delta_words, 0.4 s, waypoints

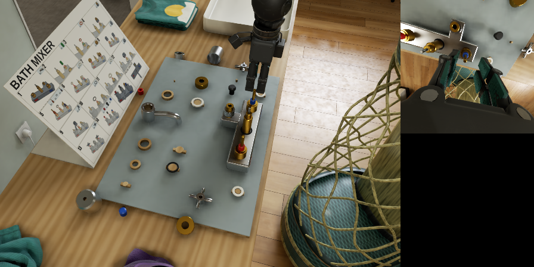R 156 641 706, -1 100 0, 26 0 97, 42. Camera 797, 0 78 63, 100 0 0

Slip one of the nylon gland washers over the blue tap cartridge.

R right 22 down 21 away 50 tipaway 0 open 3
